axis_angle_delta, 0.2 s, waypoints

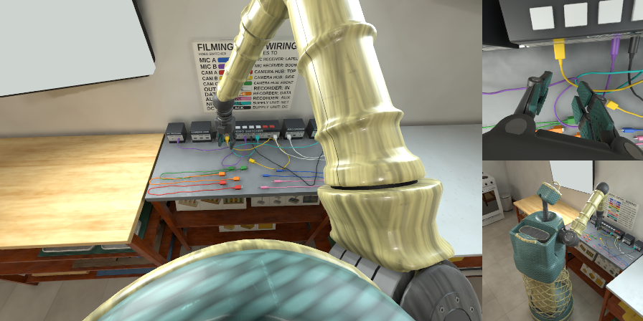R 766 -239 70, 2 -1 -100, -68 -74 -1, 48. Base. Head -24 49. Camera 122 -32 703, 60 -27 -75, -40 -91 0

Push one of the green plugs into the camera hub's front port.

position: -3.6 1.3 0.1; rotation: 0.01 0.02 -1.00 22.0; gripper: 5.4
